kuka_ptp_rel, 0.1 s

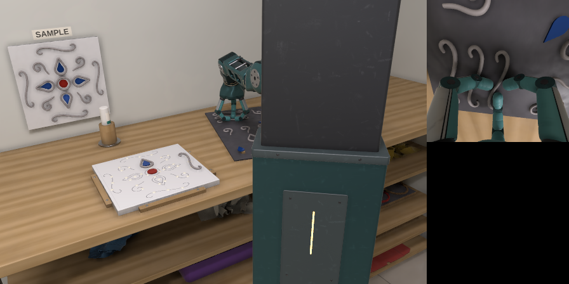R joints -35 34 60 -21 -60 -146, 544 286 7, 0 0 -100, -99 -11 0, 20, tips 0 -18 136, 16 9 136, -16 9 136. Torso joints 705. Base. Camera -808 30 538, 89 22 -41, 22 -97 -4

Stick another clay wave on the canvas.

PTP_REL {A1 0.00, A2 0.03, A3 -0.07, A4 0.00, A5 0.03, A6 0.01}
GRIP(19.8)
